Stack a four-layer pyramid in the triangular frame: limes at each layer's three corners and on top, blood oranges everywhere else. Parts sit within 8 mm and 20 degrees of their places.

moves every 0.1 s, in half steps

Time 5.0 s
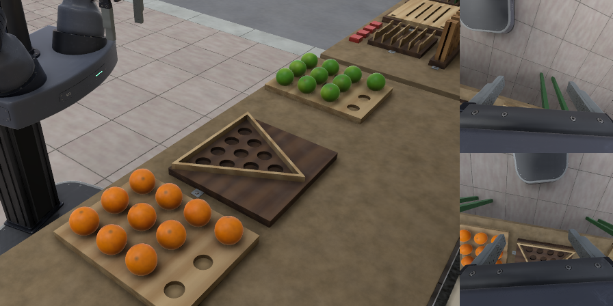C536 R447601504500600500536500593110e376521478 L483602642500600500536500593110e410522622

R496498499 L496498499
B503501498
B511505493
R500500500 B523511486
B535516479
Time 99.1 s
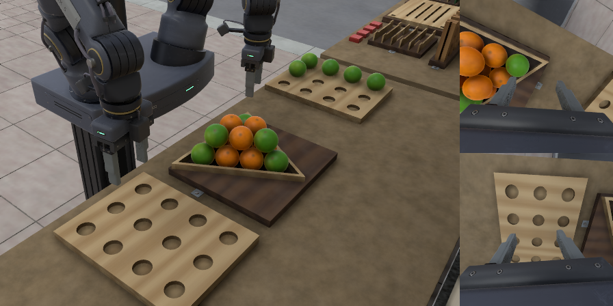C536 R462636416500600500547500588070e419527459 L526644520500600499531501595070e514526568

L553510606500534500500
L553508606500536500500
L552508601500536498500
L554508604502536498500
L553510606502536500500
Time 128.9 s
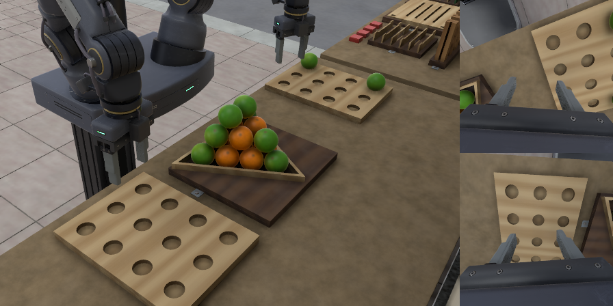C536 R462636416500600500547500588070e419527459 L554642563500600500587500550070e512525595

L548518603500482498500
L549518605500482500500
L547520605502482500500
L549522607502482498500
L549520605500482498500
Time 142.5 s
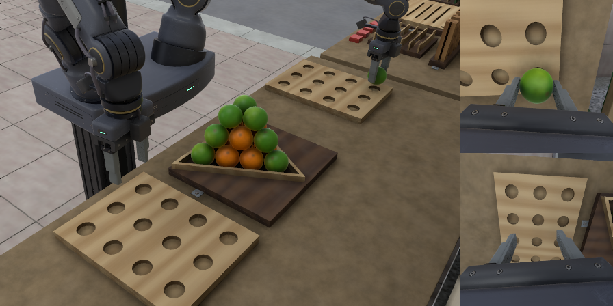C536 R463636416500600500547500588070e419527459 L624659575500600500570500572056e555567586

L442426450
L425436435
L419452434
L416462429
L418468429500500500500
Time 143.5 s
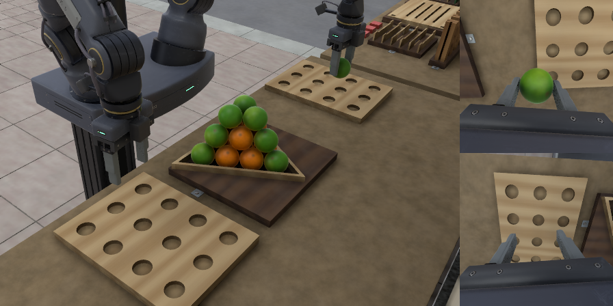C536 R462636416500600500547500588070e419527459 L583638539500600500570500572056e533536579

L414470429
L414470427
L414470427
L416472429
L414470427
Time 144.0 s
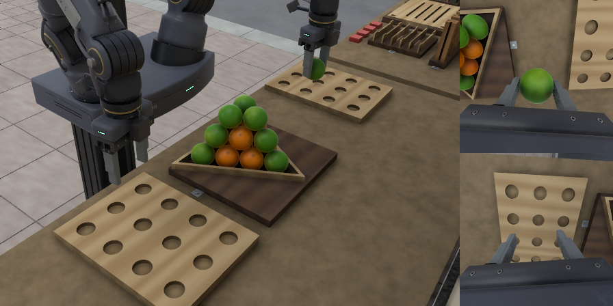C536 R462636416500600500547500588070e419527459 L561631520500600500570500572056e524530574

L416470427
L416470427
L414472427
L414472429
L414470429
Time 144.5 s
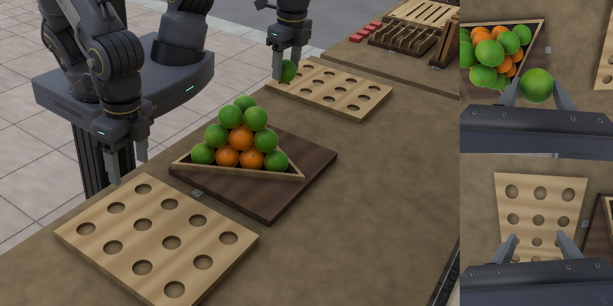C536 R462636416500600500547500588070e419527459 L540624501500600500570500572056e518528566

L416472429
L418476429
L418480429
L428494439
L444506453
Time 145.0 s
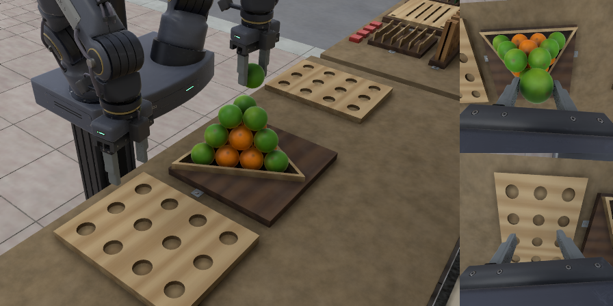C536 R462636416500600500547500588070e419527459 L520620483500600501570499572056e512528555

L470508476
L489502494
hold
hold
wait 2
L501498504
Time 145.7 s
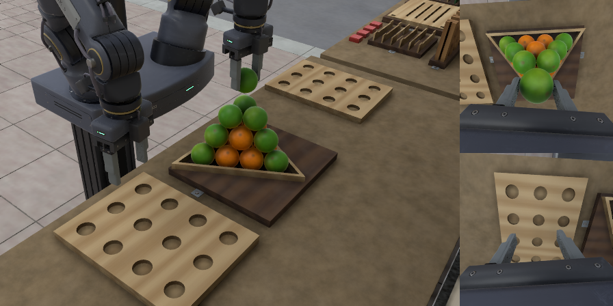C536 R462636416500600500547500588070e419527459 L517621481500600500570500572056e511529551

L501498506
hold
hold
hold
L500520502
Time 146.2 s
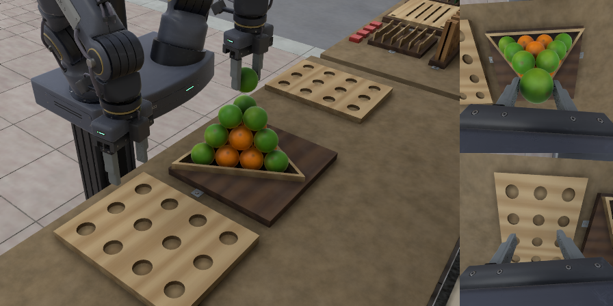C536 R462636416500600500547500588070e419527459 L518621481500600500570500572056e511529552

L500538502
L500544502
L500536502
L499524504
L500512502498500500514
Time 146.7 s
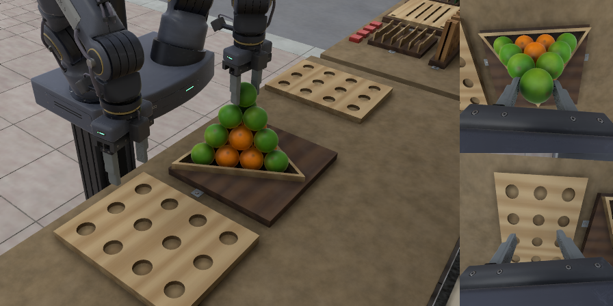C536 R462636416500600500547500588070e419527459 L518631481500600500570500572056e513531548

L500504502
hold
hold
hold
hold
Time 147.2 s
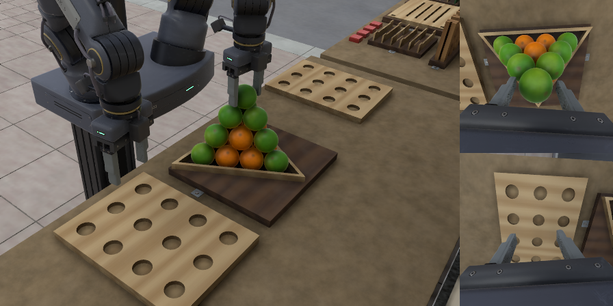C536 R462636416500600500547500588070e419527459 L518631481500600500570500572070e513531548

L500494502
L500472502
L503446507
L513430527
L527430552
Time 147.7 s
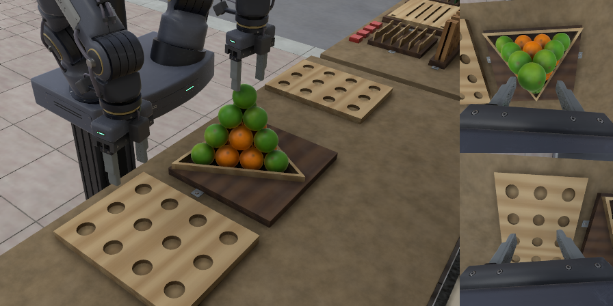C536 R462636416500600500547500588070e419527459 L519620484500600500570500572070e512528553

L539446573
L549460585
L552476591
L552484591
L551488593
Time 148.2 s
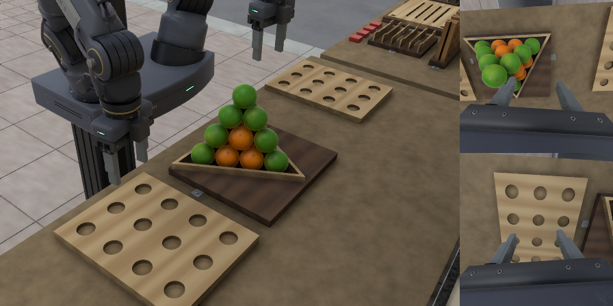C536 R462636416500600500547500588070e419527459 L532612506500600499570501572070e511523573

L550490589
L541496575
L534502559
L518504534
L508500514
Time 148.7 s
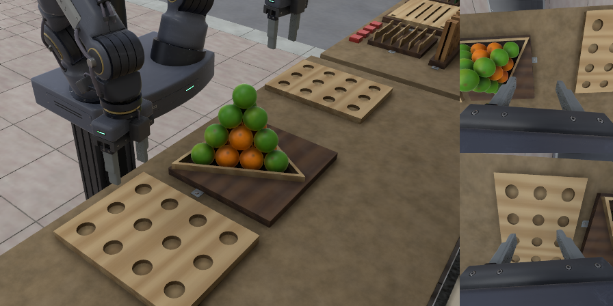C536 R462636416500600500547500588070e419527459 L540612520500600499570501572070e509522585

hold
L498498502
hold
hold
hold
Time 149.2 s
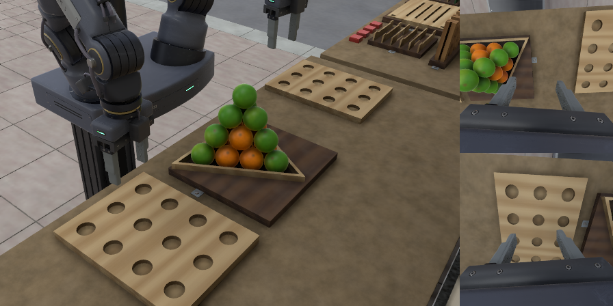C536 R462636416500600500547500588070e419527459 L540612520500600500570500572070e508522585

hold
hold
hold
hold
hold
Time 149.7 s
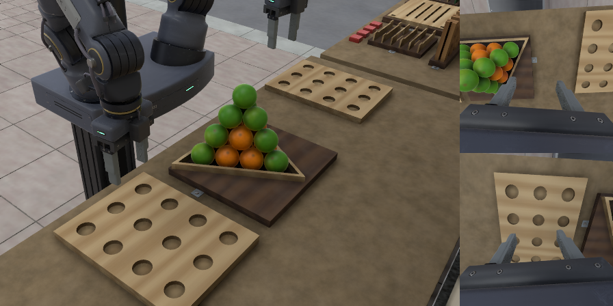C536 R462636416500600500547500588070e419527459 L540612520500600500570500572070e508522585

done
